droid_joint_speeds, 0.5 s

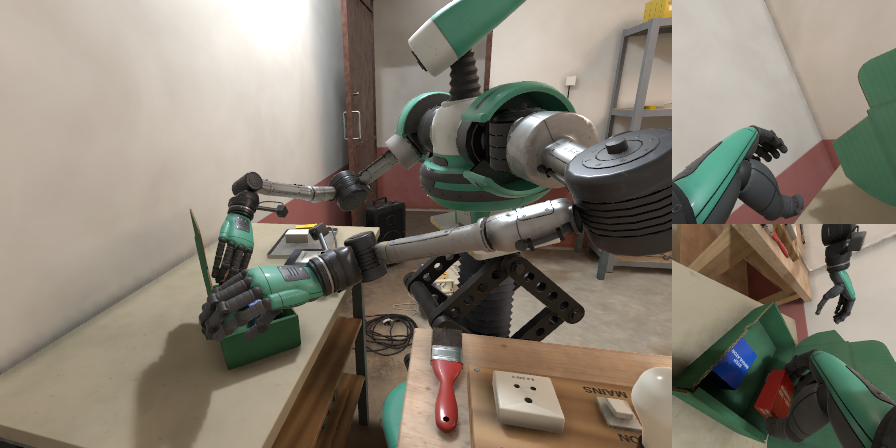R joints 58 10 -41 72 65 -70 -82, 603 49 107, 48 14 -87, -30 95 -1, 55, tips 14 11 124, 21 82 125, 4 81 126, -12 75 122, -28 90 109. L joints 92 82 -112 127 -17 -65 125, 542 348 167, 70 7 -71, -62 -44 -65, 62, tips 15 -8 124, 21 -85 125, 3 -85 125, -12 -86 121, -28 -88 109. Torso joints 241. Base. Camera 425 812 456, -9 -95 -31, -99 11 -6

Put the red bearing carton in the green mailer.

[0.01, -0.04, -0.01, -0.05, 0.00, 0.01, -0.03, 0.58, 0.000, 0.000, 0.000, 0.000, 0.000, 0.000, 0.000, 0.000, 0.000, 0.000, 0.000, 0.000, 0.000, 0.000, 0.000, 0.00, 0.00, 0.00, 0.00, 0.00, 0.00, 0.00, 0.35, 0.000, 0.000, 0.000, 0.000, 0.000, 0.000, 0.000, 0.000, 0.000, 0.000, 0.000, 0.000, 0.000, 0.000, 0.000, 0.000, 0.000, 0.000, 0.000]
